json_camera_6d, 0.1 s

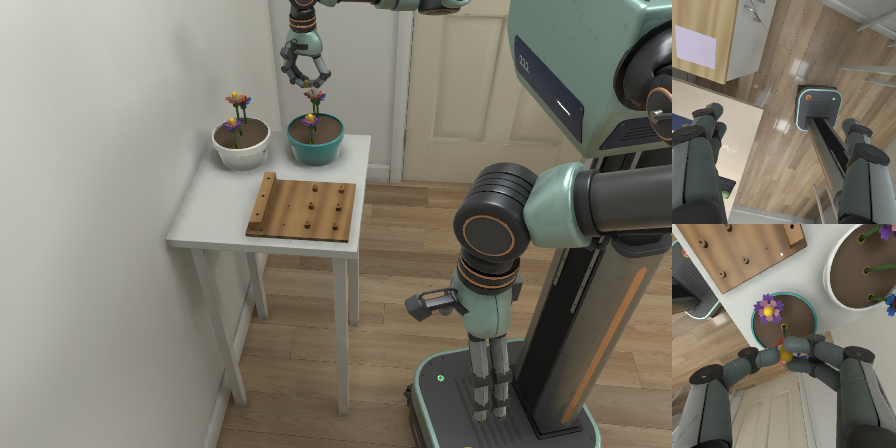R -69 -333 1379, 3 72 70, -87 -32 36, 3, tips 0 -12 129, 12 8 130, -12 10 131. L 157 157 688, 3 72 69, -19 -68 71, 126, tips 0 75 145, 12 -74 147, -12 -74 147. Base. Camera 931, -2 -72 -69
{"right": {"position": [-0.069, -0.333, 1.379], "rotation": [-0.486, 0.619, -0.617, -0.874, -0.323, 0.364], "gripper": 0.003, "thumb": [0.000, -0.012, 0.129], "index": [0.012, 0.008, 0.130], "middle": [-0.012, 0.010, 0.131]}, "left": {"position": [0.157, 0.157, 0.688], "rotation": [-0.981, 0.152, -0.121, -0.192, -0.677, 0.710], "gripper": 0.126, "thumb": [0.000, 0.075, 0.145], "index": [0.012, -0.074, 0.147], "middle": [-0.012, -0.074, 0.147]}, "base": [0.000, 0.000, 0.000]}

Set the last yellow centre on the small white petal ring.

{"right": {"position": [-0.058, -0.360, 1.395], "rotation": [-0.270, 0.676, -0.685, -0.963, -0.171, 0.210], "gripper": 0.000, "thumb": [0.000, -0.010, 0.128], "index": [0.012, 0.007, 0.130], "middle": [-0.012, 0.007, 0.129]}, "left": {"position": [0.157, 0.157, 0.688], "rotation": [-0.981, 0.152, -0.120, -0.192, -0.677, 0.710], "gripper": 0.126, "thumb": [0.000, 0.075, 0.145], "index": [0.012, -0.074, 0.147], "middle": [-0.012, -0.074, 0.147]}, "base": [0.000, 0.000, 0.000]}
